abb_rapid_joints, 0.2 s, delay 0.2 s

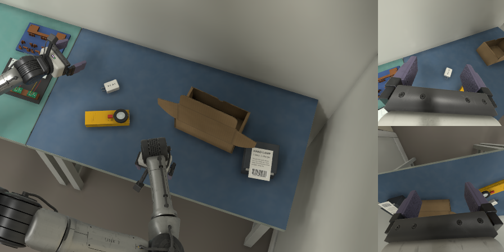R joints 6 61 -28 105 56 -79 27, 381 -434 210, 0 0 -100, 0 100 0, 94. L joints 33 4 -45 70 9 -29 14, 659 -37 258, 78 -46 -43, -53 -84 -6, 94. Torso joints 593. Base. Camera -74 -634 1780, 37 8 -92, 31 -95 4
T_ROB_R: MoveAbsJ [5.9,61.1,-28.2,105.0,56.1,-79.3,27.0], vmax, fine, tool0;
T_ROB_R: g_MoveTo 94.0;
T_ROB_L: MoveAbsJ [33.1,4.1,-44.5,69.9,9.0,-28.9,14.3], vmax, fine, tool0;
T_ROB_L: g_MoveTo 94.0;
Set_torso [592.6];
Set_base [0.0,0.0,0.0];

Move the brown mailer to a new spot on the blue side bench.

T_ROB_R: MoveAbsJ [6.1,61.1,-28.2,104.9,56.1,-79.4,26.9], vmax, fine, tool0;
T_ROB_L: MoveAbsJ [33.2,4.0,-44.5,69.7,9.1,-28.8,14.3], vmax, fine, tool0;
Set_base [23.2,-0.4,-3.6];
